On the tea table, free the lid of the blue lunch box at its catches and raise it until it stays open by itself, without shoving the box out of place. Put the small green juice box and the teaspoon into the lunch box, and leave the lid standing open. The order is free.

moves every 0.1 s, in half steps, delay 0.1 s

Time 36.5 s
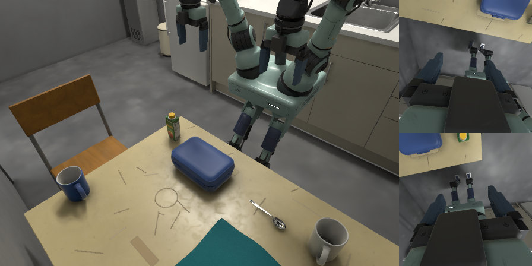C541 R491597473500600500429500571094e516553542 L552596412500600500429500571094e608553460

hold
R496522483495500494500 L484522493505500506500
R489554452486500486500 L461556480514500514500
R483586426479500478500 L439590470522500521500
R480600413475500476500 L428604463525500524500
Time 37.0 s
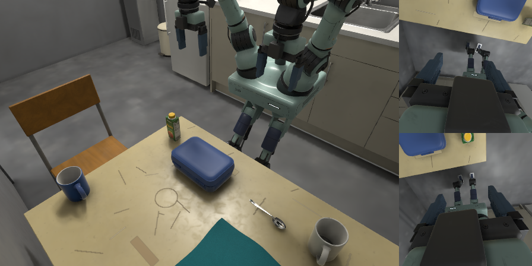C541 R490606465509599492430512570094e513555539 L545606409492599509430488570094e604555457

R480602413474500475500 L427604461526500525500
R480600413474500475500 L428602463524500527500
R480598413473500473500 L430600464526500528500
R481598410474500475500 L427600464524500527500
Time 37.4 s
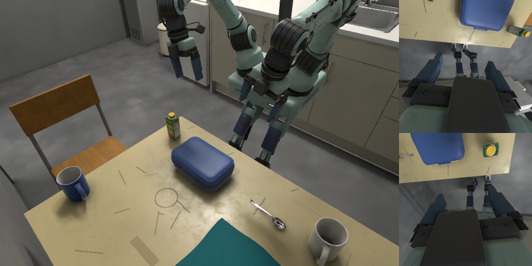C541 R487622451522595479433531567094e506562531 L534622403479595522433469567094e596563447

R480598413473502476500 L428600463524500527500
R482598414474502475500 L428600466524500527500
R485598422475502476500 L436600469522500524500
R488600432479500481500 L445602480518500519500
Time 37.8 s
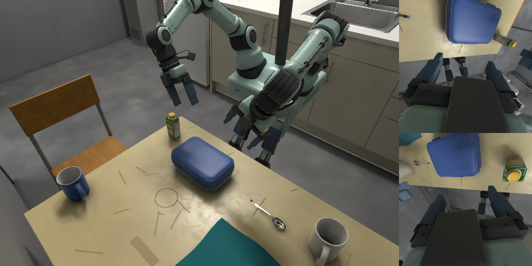C541 R483639436536586465439550562094e497575522 L522639397464586536439449561094e588579435

R498602450486500489500 L458602490513500513500
R506604467 L471604503
R512582483 L484582508
R506548492
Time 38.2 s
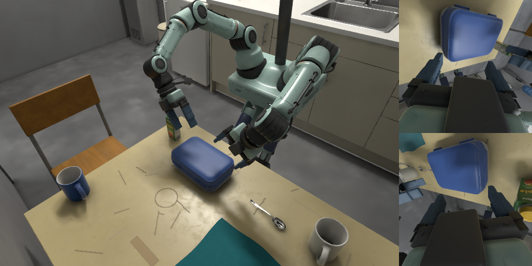C541 R484658429540582460442557558094e493586516 L516658397460582541442442558094e584590429

R502514499 L498514501
L500500500
hold
R500500500
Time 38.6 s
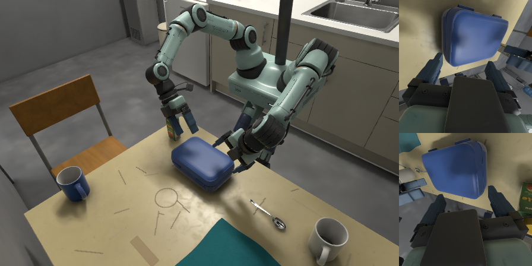C541 R484659429540582459442557558094e492587516 L515659397460582541442442558094e584590429

R506510495 L495508504
R514524489 L490524510
R522538482 L484538518
R522544479 L481544521
R522536479 L481534521
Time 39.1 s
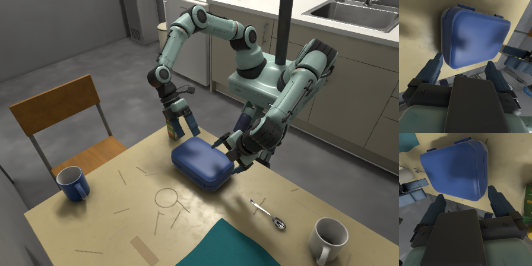C541 R486663427540582459442557558094e493589513 L514663399460582541442443558094e583592429

R520522481 L482522520
R514510486 L486510514
R508508491 L492510509
R508512494 L492514509
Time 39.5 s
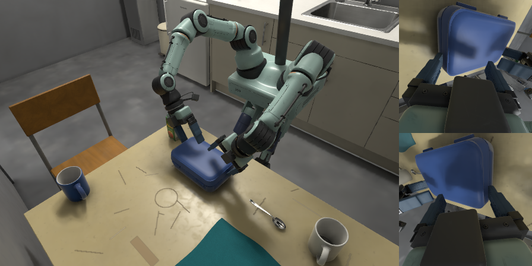C541 R489667424539583460442556559094e493591511 L512667401460582540442443558094e582592430

R508518494 L492518509
R509516492 L492518509
hold
hold
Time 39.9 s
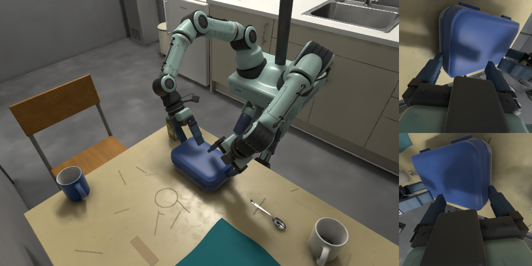C541 R489669424539583460441555559094e493591511 L511669401461583539442444559094e581592429

R515504487 L487506516
R520504481 L482504520503500503500
R522504482492500499500 L482504522499500508500
R522504482487500503500 L482504522497500513500
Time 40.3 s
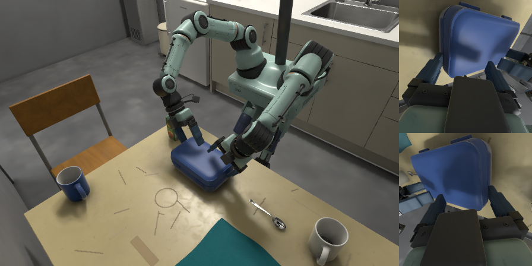C541 R489669424538584461441554560094e494591510 L511669401461584538441446560094e581591430

R524502485481500505500 L483504524497502518500
R524504485481498505500 L483504524495502519500
R524504485479498506500 L483504524495502519500
R524504485481498505500 L483504524497502518500
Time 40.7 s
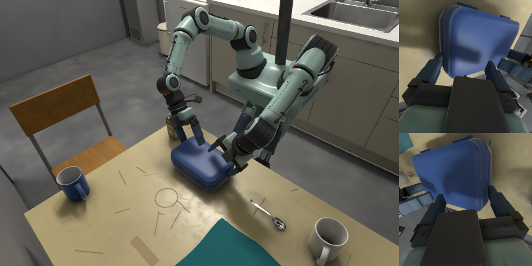C541 R489669424532584456437553557094e494587513 L512669402456584532444447563094e585586431

L485508520500502513500
hold
hold
L484508518
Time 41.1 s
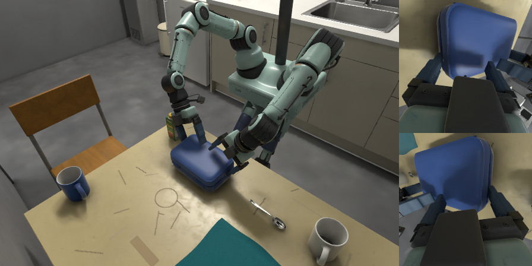C541 R489669424528583453434553554094e494585515 L512669402453584528446448566094e587584432

hold
R518506488 L485508517509502508500
R511504494 L492504509
R503500503 L501502502
R495498509 L508500494508502506500
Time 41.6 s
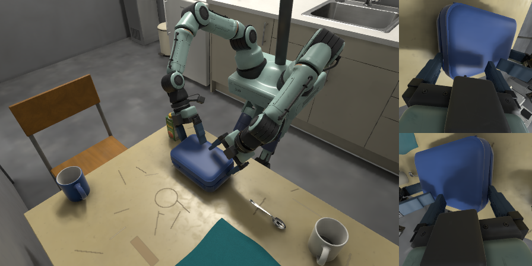C541 R490668425529583452435554553094e494585515 L512668402452583529447446566094e587585431

R489496514 L514498489
R483488517 L517490483
R485476517497500500500 L518476488500500500500
R494464528497504513500 L529462504491498492500
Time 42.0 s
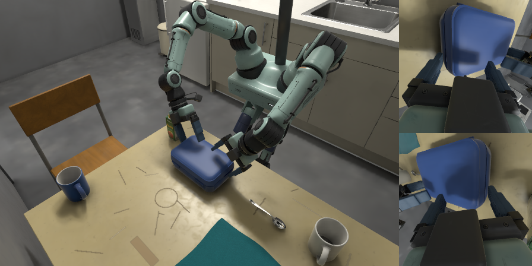C541 R487667427531581451436556552094e492584519 L514667400451581531448444565094e589585430

R505454537496508527500 L540454527482496484500
R512446547495512538500 L541458547474494477500
R512446552494514541500 L530474558471492474500
R506454555494514541500 L508500566470492473500
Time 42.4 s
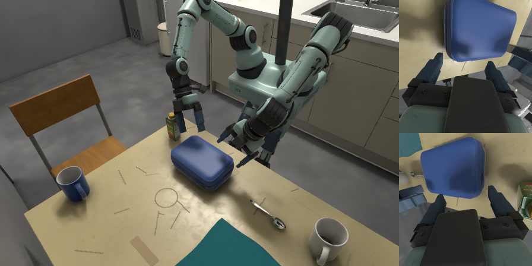C541 R489658435512584447429545555094e500569526 L521660406460590518441459569094e593571440

R498462558494514541500 L489520571470494473500
R491474564496512539500 L478532575471494474500
R485482567495512538500 L477534573473494476500
R479496563496512537500 L472538561474494475500
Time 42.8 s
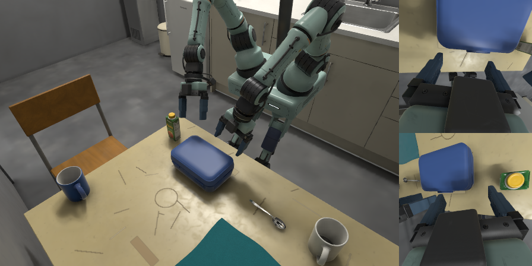C541 R488653446487582444425529559094e514557533 L518664419474597500433482572094e586564450

R474504557495512535500 L468544549475494476500
R464512550496512537500 L470540532479494481500
R451522545495514538500
R442530540494514541500 L494508505495498497500
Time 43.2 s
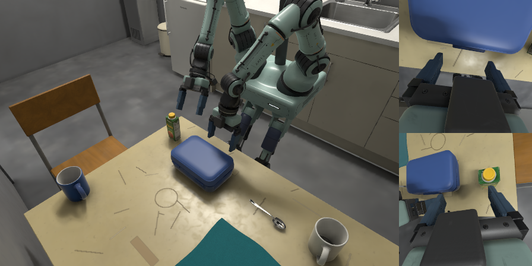C541 R481655456464574443425513565094e529553528 L513671426486598487430500571094e573565458

R437538536496514542500
R447532527498512535500
R468520518
R488506507
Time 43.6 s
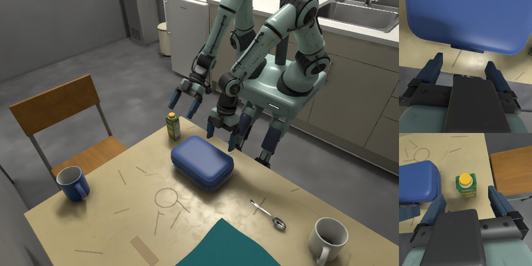C541 R473660460447565445428500569094e539559513 L513671426486598487430500571094e573565458

R498502501498500501500
R500502500
hold
hold
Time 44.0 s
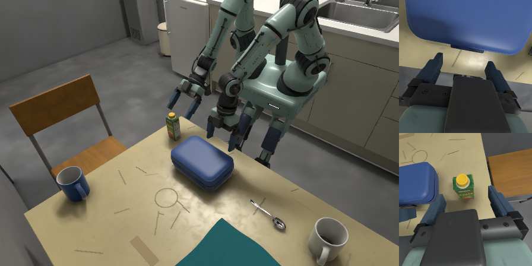C541 R473660460447564444428500569094e539559513 L513671426486598487429500571094e573565458

R491524489500502500484 L495506497500500500490
R481546477500506500500 L490512490
R471566467500508500500 L486516486
R471564464500508500500 L487514485
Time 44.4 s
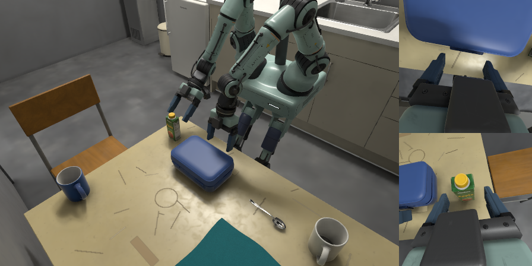C541 R470666457446564446430500571078e538565506 L512672425486598487429500571084e572566457

R474552472 L488508489500502500500
R479536478e491538466 L490504490
R487518487 L492502494
hold
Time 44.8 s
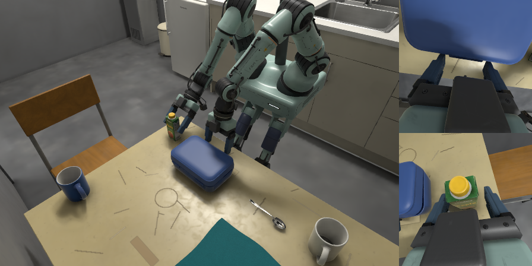C541 R466674453444564447431500573078e536573498 L510674423486598487430500571084e570568456

R499500498
hold
hold
R500500500500500500469 L500500500500500500485
hold
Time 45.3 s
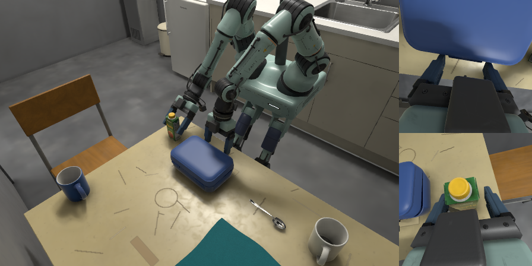C541 R466674453445564447431500572073e535573498 L510674423486598487430500571084e570568456

hold
R500500500500500500495 L500500500500500500497
hold
hold
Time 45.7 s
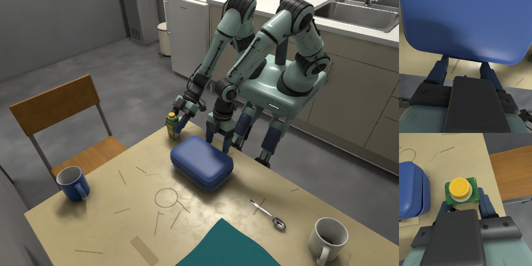C541 R466674453444564447431500572049e536573498 L510674423486598487430500571070e570568456

L500500500500500500509
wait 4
R500482500 L499478498
R500464500500502497500 L496454495
R500450500498508488500 L488426489
R504452502498518476500 L482414484
R503456503496524467500 L473412473498500501500
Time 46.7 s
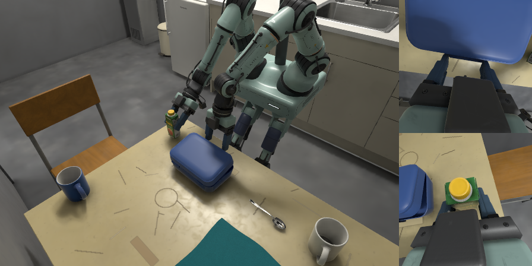C541 R466668453446566448433503574049e535566505 L509665422486598487430500571070e573566457

R504462502497526464500 L464416465
R504468499497528464500 L457424457497500503500
R507476496498528463500 L451432452495500504500
R511484491498528463500 L447444448
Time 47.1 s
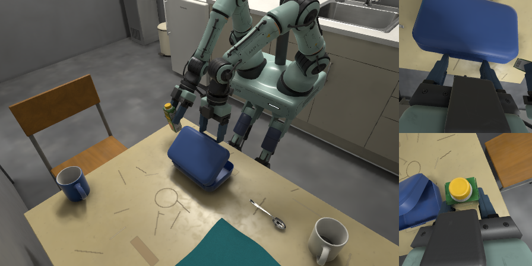C541 R467662453453576455448517584049e530560514 L503651416486598486430500571070e572567457

R511490488498526463500 L447454448495500504500
R511492488497526464500 L454468453
R511492488497528464500 L460478460495500504500
R513492487497528464500 L467486465
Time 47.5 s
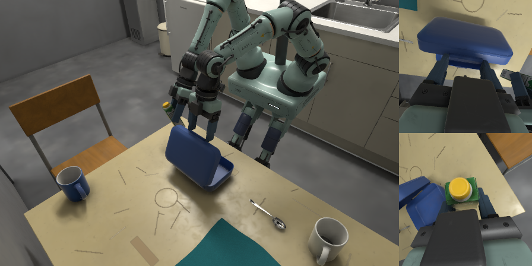C541 R469660451465585461468528591049e524560517 L494643407484597484430500571070e566573454

R513494487498528463500 L468490467497500503500
R513492484498526463500 L467492465497500503500
R511492486497524464500 L466496468
R510494490497518477500 L477498478
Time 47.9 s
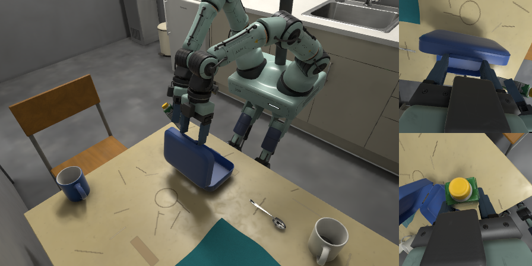C541 R471659449479591465491534594049e520562517 L488641401482597482430500571070e560581452

hold
hold
R500498500500500500500
hold
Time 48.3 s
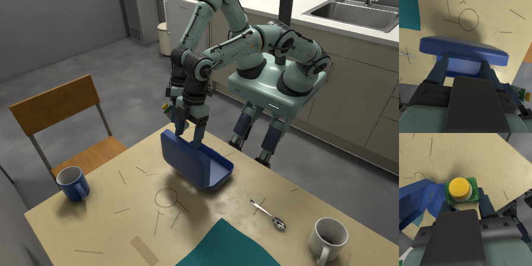C541 R472659448483592465500536593049e519562517 L486641399482597482430500572070e558584452

hold
R508502488498508488500 L500500500500500500512
R517504473499516477500
R522506461498524468500
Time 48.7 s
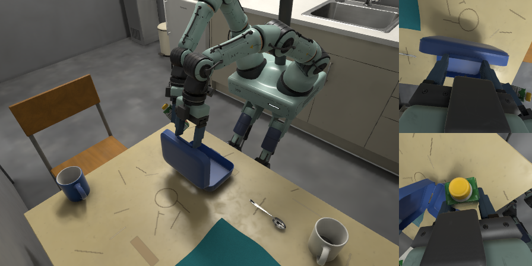C541 R472659447486592465503536593049e518563516 L486641399482597482430500571082e558584452

R523506458498524466500 L501498502
R524506460496524467500 L513488507500496500500
R524504460496524467500 L529478510500492500500
R524504460498526468500 L547486495503480500500
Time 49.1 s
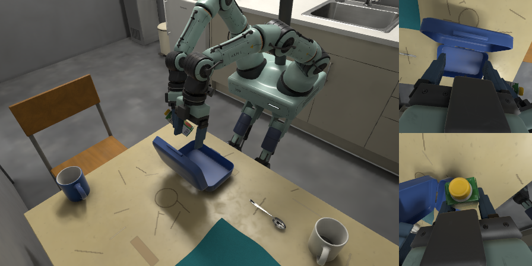C541 R476660439500594465524534591049e516568512 L487640399482597482429500571082e560580452

R524504460496526467500 L561508473506468501500
R524506460498526466500 L569528454507458499500
R523506458496524467500 L570534450507454499500
R523504458496524467500 L569532452507454499500
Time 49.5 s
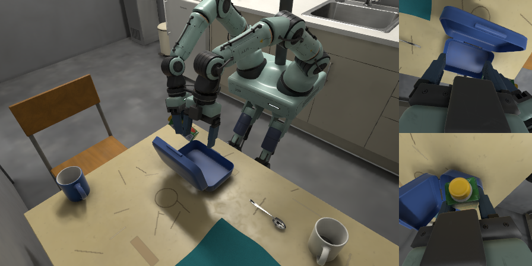C541 R481661432513592462544529585049e513574507 L497641395485597481417498556082e566577451

R523504458496524467500 L572532452507454499500
R523502458498524466500 L570534453507454499500
R523502458499524467500 L572534452507454499500
R523502458498524468500 L570534453507454499500
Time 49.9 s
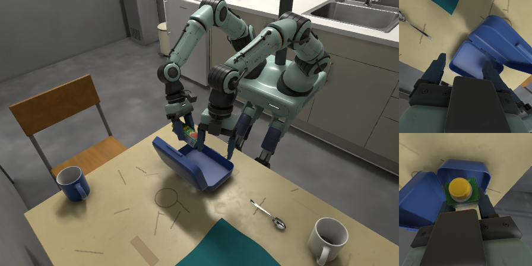C541 R485662424527586458563517576049e510580504 L511648385491598483404496527082e569577447

R521504457496526467500 L570532450504454499500
R521504457496526467500 L569532452506454501500
R521508457498524468500 L570534453507454499500
R523520455497518477500 L570534453507454499500
